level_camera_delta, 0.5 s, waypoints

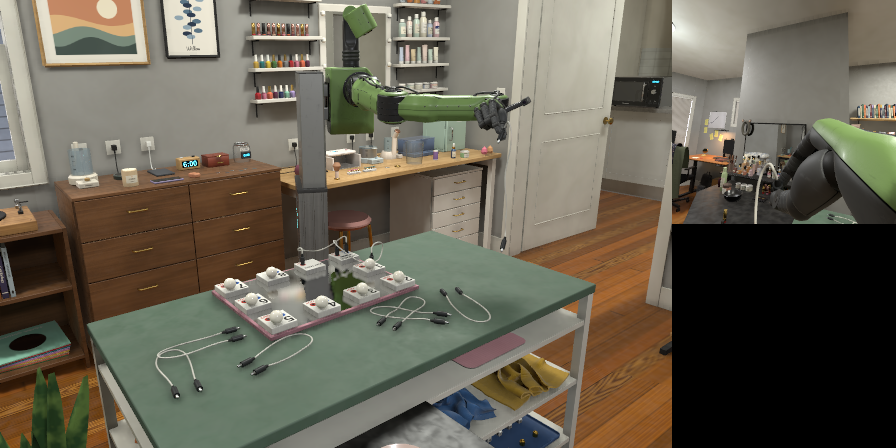R 393 175 1298, 2 58 -81, -61 -63 -47, 0, tips 16 36 124, 16 59 125, 7 44 65, -10 42 58. Base. Camera 1415, -1 29 96, 100 2 0

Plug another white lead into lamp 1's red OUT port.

R495500498500500500499t500505499i500495498m500500500r500500500 B421507383
